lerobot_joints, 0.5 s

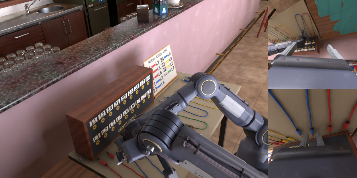R joints -41 60 5 70 -59 63 93, 567 107 32, 53 -21 -82, 37 93 0, 26. L joints -21 -28 -17 91 -10 83 -32, 313 332 326, 53 -28 -80, 47 88 0, 110. Torso joints 324. Base. Camera 3 719 832, 53 -68 -51, -81 -57 -8
{"right_j1.pos": -40.8, "right_j2.pos": 59.9, "right_j3.pos": 4.9, "right_j4.pos": 69.6, "right_j5.pos": -59.2, "right_j6.pos": 63.2, "right_j7.pos": 93.3, "right_grip.pos": 24, "left_j1.pos": -20.7, "left_j2.pos": -28.1, "left_j3.pos": -16.8, "left_j4.pos": 91.4, "left_j5.pos": -10.3, "left_j6.pos": 83.3, "left_j7.pos": -31.8, "left_grip.pos": 100, "t1.pos": 324.2, "forward.pos": 0.0, "left.pos": 0.0, "turn_left.pos": 0.0}

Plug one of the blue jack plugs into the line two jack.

{"right_j1.pos": -40.6, "right_j2.pos": 60.9, "right_j3.pos": 4.2, "right_j4.pos": 70.3, "right_j5.pos": -59.8, "right_j6.pos": 61.4, "right_j7.pos": 94.6, "right_grip.pos": 24, "left_j1.pos": -20.7, "left_j2.pos": -28.2, "left_j3.pos": -16.7, "left_j4.pos": 91.4, "left_j5.pos": -10.3, "left_j6.pos": 83.4, "left_j7.pos": -31.7, "left_grip.pos": 100, "t1.pos": 324.2, "forward.pos": 0.1, "left.pos": 0.2, "turn_left.pos": 0.0}
